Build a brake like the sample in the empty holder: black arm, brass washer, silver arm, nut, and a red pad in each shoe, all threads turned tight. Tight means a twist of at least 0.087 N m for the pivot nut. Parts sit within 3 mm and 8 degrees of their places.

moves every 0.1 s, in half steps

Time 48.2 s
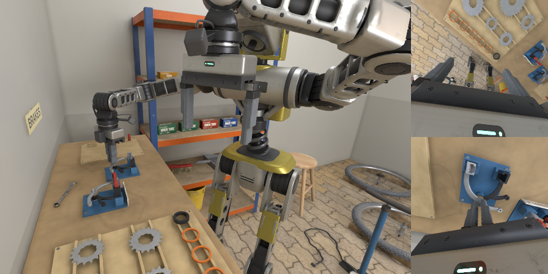C520 R419594431500600500575500434009e433540502 L506532340500600500419500558110e576492343

R497504504500612500500
R499504504502614500500
R499504504502614500500
R499504504500614500500
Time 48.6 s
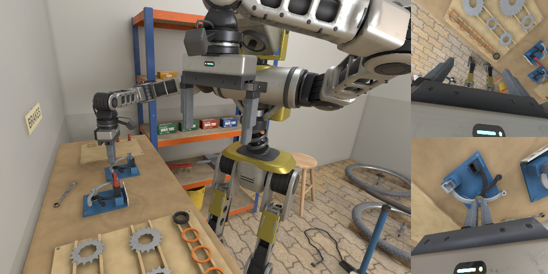C520 R419594432500600500503500400009e434541502 L506532340500600500419500558110e576492343

R501504504500614500500
R501504504502614500500
R502504502500614498500
R502504502500614500500
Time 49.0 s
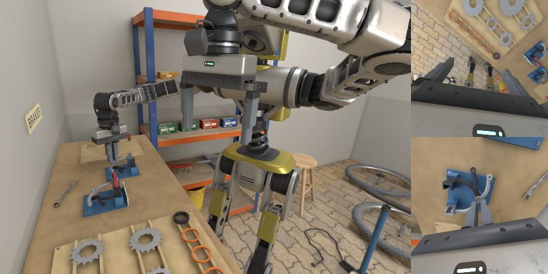C520 R419594432500600500428500430009e434542503 L506532340500600500419500558110e576492343

R504504503500614500500
R504502503500614498500
R504502501500612498500
R504502501500612498500
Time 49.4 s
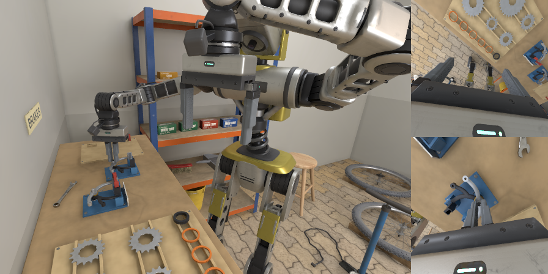C520 R420594432500600500400500506009e435544503 L506532340500600500419500558110e576492343

R504502501500612498500
R502502498500614498500
R502502498500614498500
R502502498500612500500
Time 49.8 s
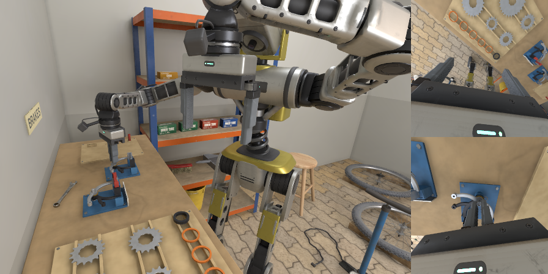C520 R420594432500600500437500578009e436546502 L506532340500600500419500558110e576492343

R502502498500612500500
R500502498500612498500
R500502498500612498500
R500502498500612500500
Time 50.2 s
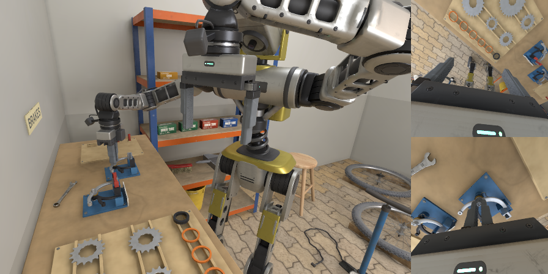C520 R420594432500600500515500599009e437550501 L506532340500600500419500558110e576492343

R498502498500612500500e501506496
R498502498500612500500
R498502500500612500500
R498502500500610500500
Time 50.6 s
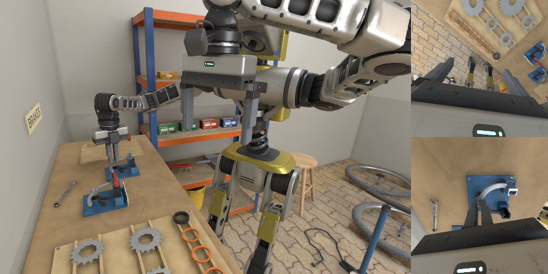C520 R420594431500600500583500556009e438553499 L506532340500600500419500558110e576492343

R498502500500594500500
R498502500500572500500
R500502500500542500500
hold
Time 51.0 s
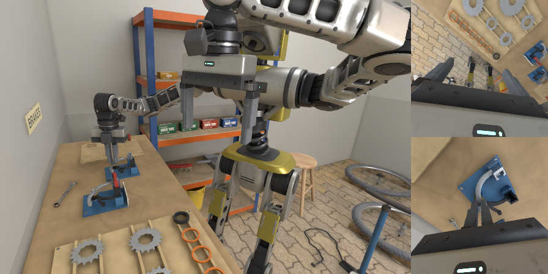C520 R420594431500600500600500505009e439557498 L506532340500600500419500558110e576492343

hold
hold
R500502500500498500510
R500502500500498500507
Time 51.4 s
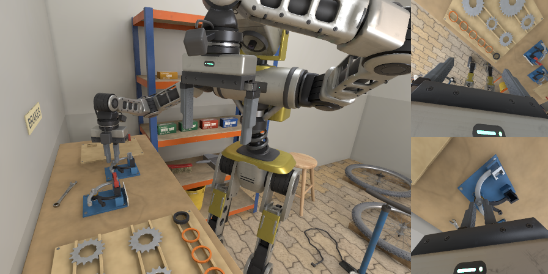C520 R420594431500600500600500504019e439557498 L506532340500600500419500558110e576492343

hold
hold
R500500500500484500500
R500500500500458500500
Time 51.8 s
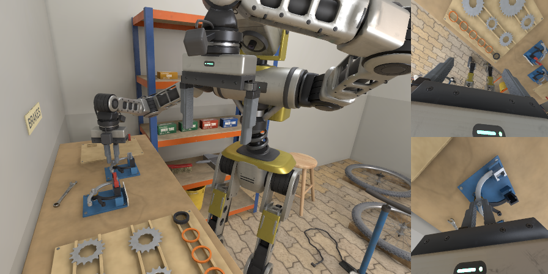C520 R420594431500600500599500513016e439556498 L506532340500600500419500558110e576492343

R500498500500428500500
R500498500500402500500
R500500500500388500500
R500500502500384500500
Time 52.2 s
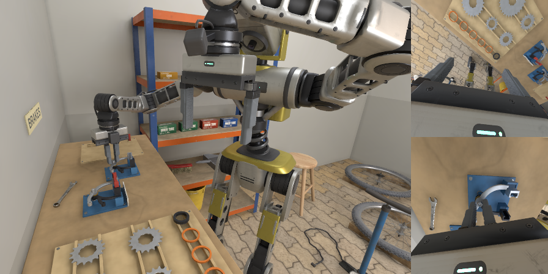C520 R420594431500600501565500576016e437553499 L506532340500600500419500558110e576492343

R500500502498384500500
R500500500500384500500
R500500500500384500500
R500500500500384500500
